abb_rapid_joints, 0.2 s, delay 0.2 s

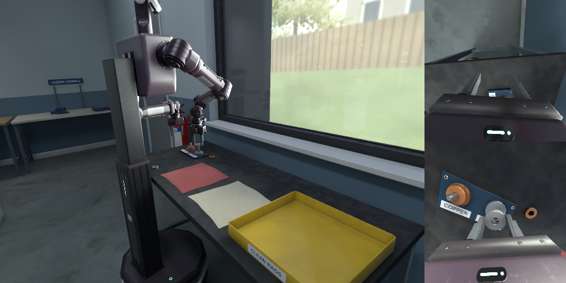R joints 55 7 -95 77 -72 -31 138, 362 37 82, 0 0 -100, 33 -94 0, 47. L joints -11 -1 8 104 19 -93 43, 384 301 103, 0 0 -100, 94 -34 0, 64. Torso joints 912. Base. Camera -572 -1106 526, 65 70 -28, 72 -69 -5
T_ROB_R: MoveAbsJ [55.4,6.9,-95.3,77.5,-71.9,-31.3,137.6], vmax, fine, tool0;
T_ROB_R: g_MoveTo 47.0;
T_ROB_L: MoveAbsJ [-11.2,-0.7,8.2,104.2,19.2,-93.1,42.6], vmax, fine, tool0;
T_ROB_L: g_MoveTo 64.5;
Set_torso [912.2];
Set_base [0.0,0.0,0.0];

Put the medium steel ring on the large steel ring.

T_ROB_R: MoveAbsJ [52.9,5.5,-97.4,71.6,-66.2,-31.2,131.8], vmax, fine, tool0;
T_ROB_R: g_MoveTo 64.0;
